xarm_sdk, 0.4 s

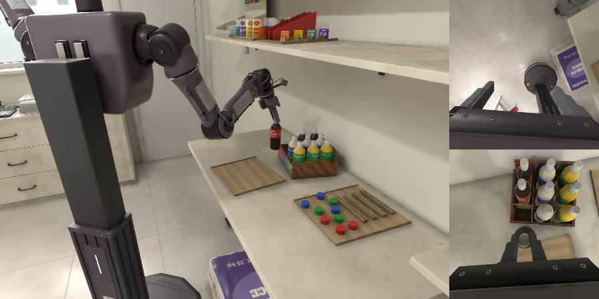R 529 -492 224, 18 -32 -93, -87 -49 0, 21. L 433 299 507, 0 0 -100, 0 -100 0, 110. Base. Camera -700 -607 647, 87 26 -42, 27 -96 -4
right.set_servo_cartesian([529.4, -491.7, 224.5, -179.8, -21.4, -61.0])
right.set_gripper_position(164)
left.set_servo_cartesian([432.7, 298.6, 506.7, 180.0, 0.1, 0.0])
left.set_gripper_position(850)
base.move(0.0, 0.0, 0.0)

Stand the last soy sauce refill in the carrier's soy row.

right.set_servo_cartesian([569.2, -554.5, 221.7, -179.5, -22.0, -64.2])
right.set_gripper_position(2)
left.set_servo_cartesian([432.7, 298.1, 506.8, 180.0, 0.0, 0.0])
base.move(0.1, 0.0, 0.0)
